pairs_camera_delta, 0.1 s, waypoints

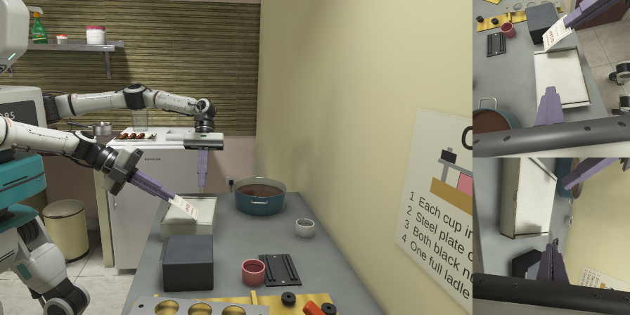R -179 104 848, 84 52 17, 55 -81 -23, 0. L -110 83 1009, -2 96 -27, -100 -2 0, 0. Base. Camera 1306, 2 -96 -28

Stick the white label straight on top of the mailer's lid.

R: position x=+15 y=-16 z=+81 rotation rx=-0.1 ry=+1.9 rz=+0.7 grip=+1 | L: position x=+0 y=+0 z=+0 rotation rx=+0.2 ry=+0.1 rz=-0.1 | base forward=+0 left=+0 turn_left=+0.0
